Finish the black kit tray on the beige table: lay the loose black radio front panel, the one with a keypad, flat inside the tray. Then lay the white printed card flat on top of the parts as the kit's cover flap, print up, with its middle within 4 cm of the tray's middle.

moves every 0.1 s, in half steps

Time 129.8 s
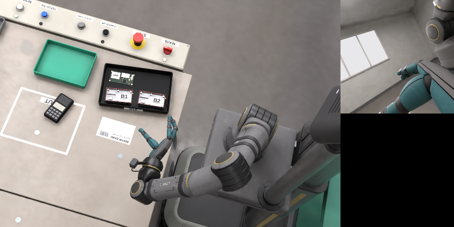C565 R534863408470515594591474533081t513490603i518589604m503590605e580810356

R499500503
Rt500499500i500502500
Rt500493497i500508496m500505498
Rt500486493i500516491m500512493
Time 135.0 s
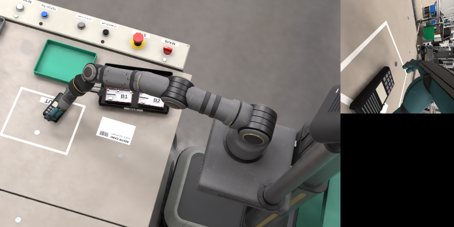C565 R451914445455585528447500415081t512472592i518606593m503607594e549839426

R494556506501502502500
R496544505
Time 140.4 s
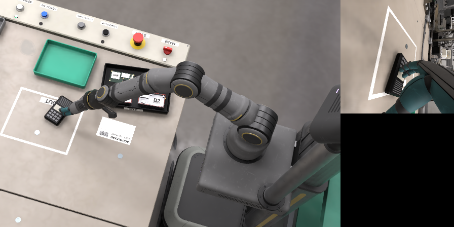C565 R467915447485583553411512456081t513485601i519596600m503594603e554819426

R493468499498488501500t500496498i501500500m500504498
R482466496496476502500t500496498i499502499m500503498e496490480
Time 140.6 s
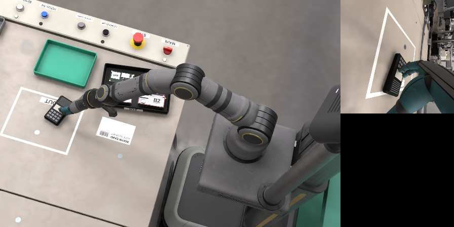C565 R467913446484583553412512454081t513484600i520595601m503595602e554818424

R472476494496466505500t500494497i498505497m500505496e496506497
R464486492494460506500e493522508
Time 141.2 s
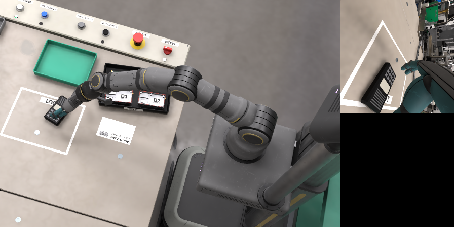C565 R457909444465585539431505428081t512476595i518603595m503603596e552823425

R469494494492464506500t501497497i500503498m500503498e491552514
R478496496494472506500
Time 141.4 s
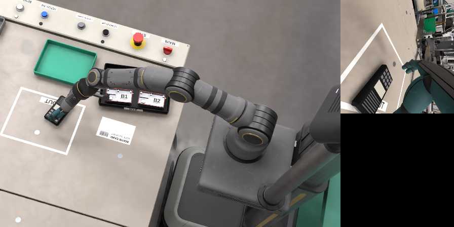C565 R454909443459585533440502420081t512473593i518605594m503606595e551828426

R485496497497482504500
hold
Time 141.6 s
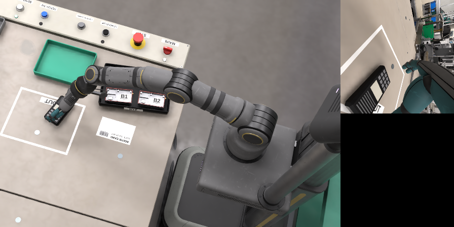C565 R453909442456585530445501416081t512472592i518606593m503606594e550831427

hold
hold
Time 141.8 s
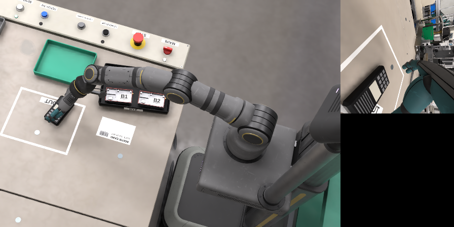C565 R452909442455585529446501416081t513472592i518606593m503606594e550832427

hold
R499518503
R496534505
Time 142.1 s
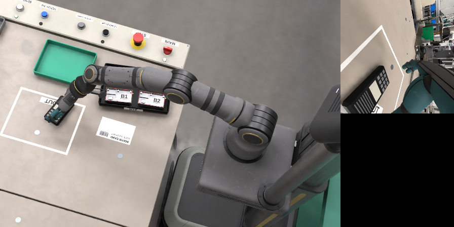C565 R452909442455585529446501416081t513472592i518606593m503606594e550832427

R494550506
R494554506
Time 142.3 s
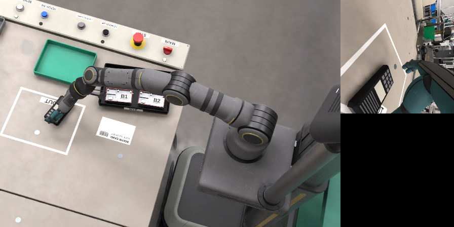C565 R452912443456585529446501416081t513472592i518606593m503606594e550836427

R496552505
R496542505
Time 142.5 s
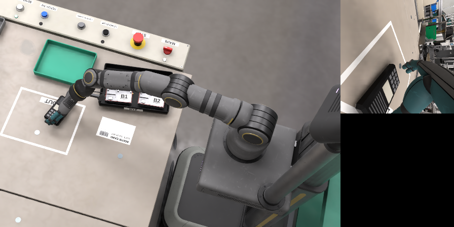C565 R451918443456585529446501416081t513472592i518606593m503606594e549841427

R496528502
hold
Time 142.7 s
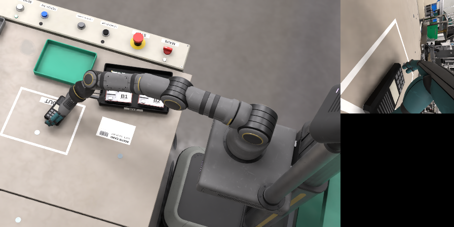C565 R451921443456585529446501416081t513472592i518606593m503606594e549845427

R500504500
Rt500501501i500497502m500498502
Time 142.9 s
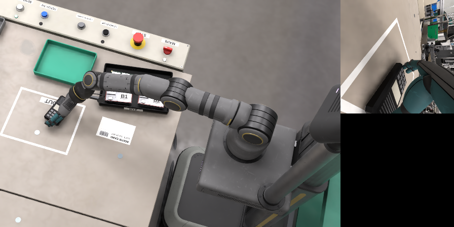C565 R451921443456585529446501416081t513472592i518606593m503606594e549846427

Rt500506505i500492506m500492506
Rt500511507i500488508m500488508
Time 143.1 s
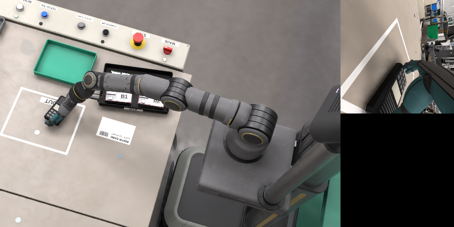C565 R451921443455585529446501416081t513474594i518603596m503604597e549846427

Rt500510507i500494504m500494504
Rt501501502i500500499m500495503
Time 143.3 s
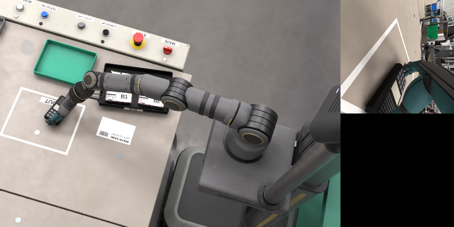C565 R451921443455585529446500416081t512478597i518600598m503597601e549846427

Rt501501500i500494503m500499500
Ri500493503
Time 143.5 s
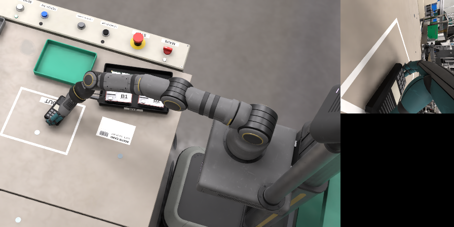C565 R451921443455585529446501416081t512477597i518599598m503597602e549846427

Rt500505501i500491505m500496501
Rt500505502
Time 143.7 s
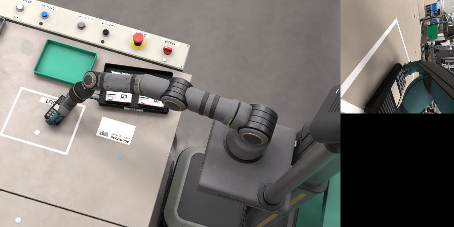C565 R451921443455585529446500416081t513478597i518598599m503596601e549846427

Rt499505502i500492504
Ri500490504m500496501
R500502500500500500500t499505502i500488504
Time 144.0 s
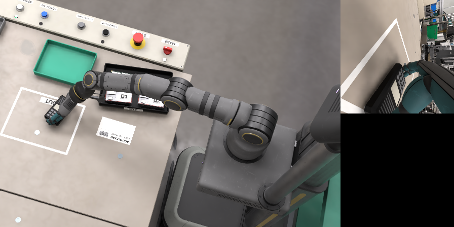C565 R451921443455585529446500416081t513481598i517597599m503596602e550846428

Rt499505502m500495501
hold
Rt499507503i501488505m500494502
R500490500
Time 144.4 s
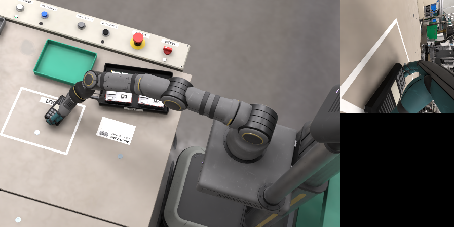C565 R451921443455585529446500416081t512480598i517597599m503596602e550846428

R500468500t499509503i501487505m500493502
R501442502t499511504i500486505
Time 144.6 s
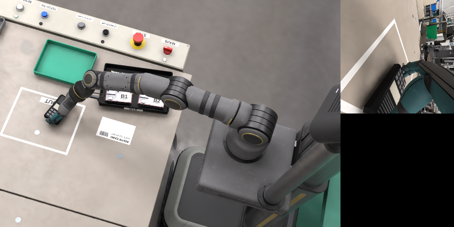C565 R451919443455585529446500416081t512480598i519596600m504595602e549844428

R504420503
R521418509500508500500t499513504i499486505m500492501
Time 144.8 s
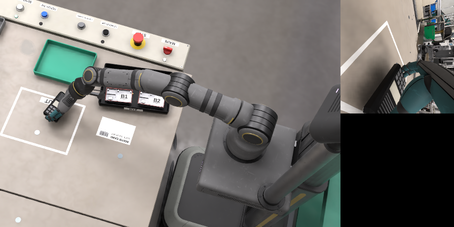C565 R451912443455585529446500416081t512480598i518596600m504595602e550838428

R550430521500520500500
R582452531500532500500t500515505i499485505
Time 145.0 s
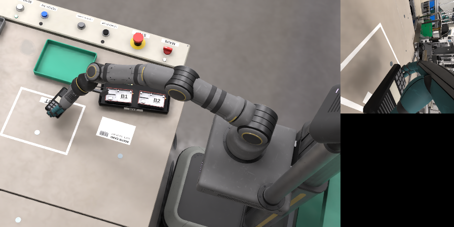C565 R454907445456584531443500418081t512481598i518596600m504595602e551829428

R607476538500540500500t500515505i499483505m500491502e564382534
R605492535499540498500t500516505
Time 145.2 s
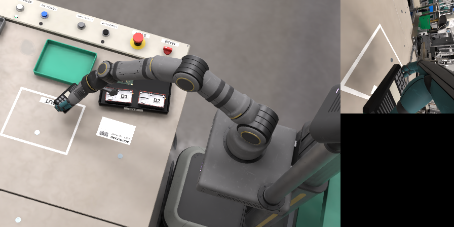C565 R464904449460584536432499427081t512480598i518596600m504595602e556819431

R588502528499532498500t500518506i499483505m500490502
R565504520500524496500
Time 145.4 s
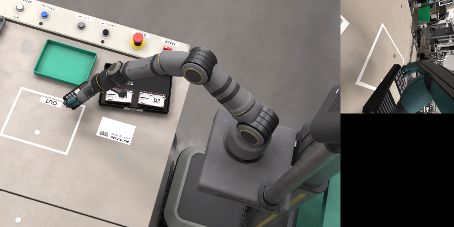C565 R469904451463584539427499432081t513480598i518595601m504594603e562813435

R556514511499516494500t500521506i500482505e514472492
R549510510500516496500e480470433
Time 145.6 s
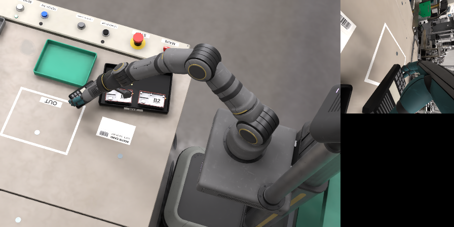C565 R474905452466585541423500436081t512480598i518595601m503594603e564811436

R544504515499516498500t500523506i500481505m500490501e463472397
R557496526501524502500t500524506m500489501e461474376
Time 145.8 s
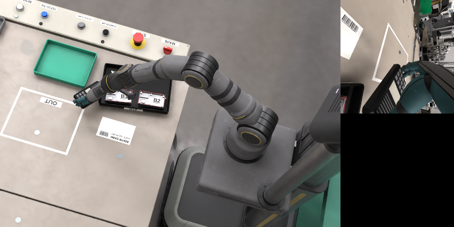C565 R479906453470585542420501440081t513480598i519595601m504594603e561808429

R579494537501534502500t500525507i499480505e467482375
R601496546501544502500e477486385
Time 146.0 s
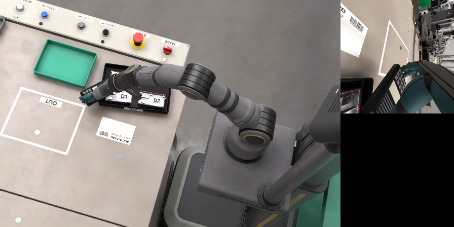C565 R486907456474586545414501448081t513480598i518595601m504594602e558806419

R613494551504548503500t500526507i499479505m500488502e487492403
R619498552503550501500e493498422
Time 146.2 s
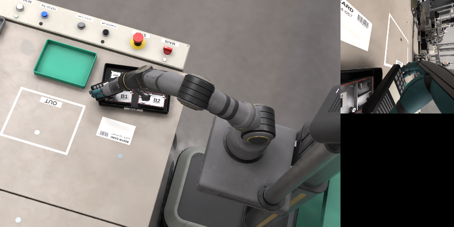C565 R496906460479585548408500460081t512480598i518594601m504593603e557805410

R622502550503550501500e492508430
R622506550502550499500e487520432
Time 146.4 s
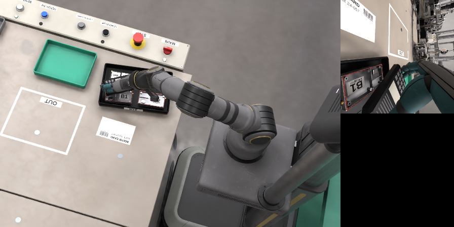C565 R506906465486585551404500473081t512479598i518594601m504593603e557805404

R623508548502550499500e482534432
R618506548501548497500e480542441
